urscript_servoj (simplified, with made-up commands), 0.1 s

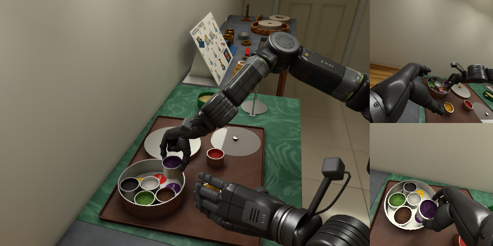R joints 119 23 -115 86 71 -71 110, 634 -120 112, 15 18 -97, 79 -62 1, 34, tips 15 13 124, 15 80 126, 6 45 63, -10 43 56, -22 42 51. L joints 51 36 -10 120 68 -71 61, 501 122 260, 13 -86 -50, -97 0 -24, 96, tips 15 12 123, 21 -106 124, 4 -106 125, -13 -107 122, -28 -104 102. Torso joints 224. Camera 565 547 676, 4 -84 -54, -100 -5 -1
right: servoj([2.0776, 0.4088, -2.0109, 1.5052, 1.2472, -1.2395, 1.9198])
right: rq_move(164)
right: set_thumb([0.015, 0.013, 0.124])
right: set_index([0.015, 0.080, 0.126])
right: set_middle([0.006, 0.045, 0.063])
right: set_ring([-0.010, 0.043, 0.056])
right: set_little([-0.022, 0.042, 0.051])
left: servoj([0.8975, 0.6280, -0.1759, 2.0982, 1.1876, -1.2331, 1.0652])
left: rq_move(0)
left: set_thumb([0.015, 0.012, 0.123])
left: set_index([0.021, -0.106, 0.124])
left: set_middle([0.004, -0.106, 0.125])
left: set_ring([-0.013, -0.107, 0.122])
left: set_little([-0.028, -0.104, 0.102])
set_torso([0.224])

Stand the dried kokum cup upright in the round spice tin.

right: servoj([2.0713, 0.3375, -2.0232, 1.4497, 1.2766, -1.3492, 2.0729])
right: rq_move(203)
right: set_thumb([0.017, 0.034, 0.121])
right: set_index([0.017, 0.059, 0.123])
left: servoj([0.8939, 0.6279, -0.1757, 2.0979, 1.1873, -1.2311, 1.0632])
